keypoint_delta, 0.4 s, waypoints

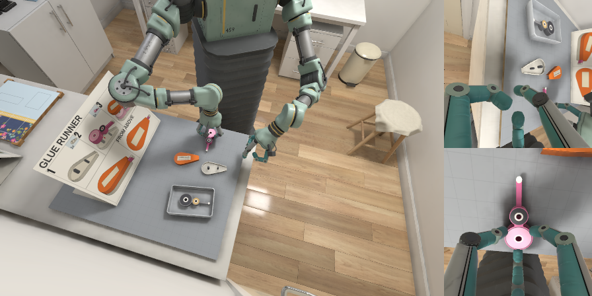R -25 824 538, 0 100 0, -77 0 64, 42, tips 0 -28 146, 26 15 146, -25 14 146. L 120 771 394, -60 75 -29, -67 -67 -32, 9, tips 0 0 147, 16 -9 108, -16 -9 108. Base. Camera 859, 3 87 48, 100 -3 0

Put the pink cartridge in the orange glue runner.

R500466498488501511512501490t500515493i480488491m520489491 L500500500503503501496497499t500500500i500501501m500500500 B500500500
